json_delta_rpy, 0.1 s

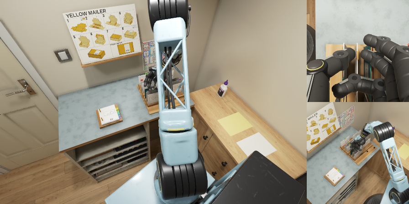R 619 -319 171, 23 49 -84, 93 -36 5, 8, tips 0 -17 175, 30 19 178, 0 15 178, -30 -25 119. Camera 1 154 905, 51 -41 -76, -63 -78 0

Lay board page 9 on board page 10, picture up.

{"arm": {"position": {"x": 0.1, "y": -0.3, "z": -5.8}}}
